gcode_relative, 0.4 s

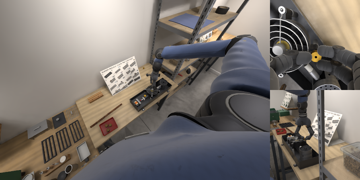R 609 -462 953, 1 0 -100, 90 -44 1, 9, tips 0 -17 158, 15 13 160, -15 14 160. Base. Head -24 55. Camera 121 -39 1723, 52 -23 -82, -41 -91 0

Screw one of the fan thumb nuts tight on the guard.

G91 G1 X-0.2 Y-0.1 Z-0.1 A-0.1 B0.0 C-4.0 S0.0
M100 (thumb) 0.0 -5.7 2.2
M100 (index) 0.0 4.1 2.5
M100 (middle) 0.0 3.9 1.5
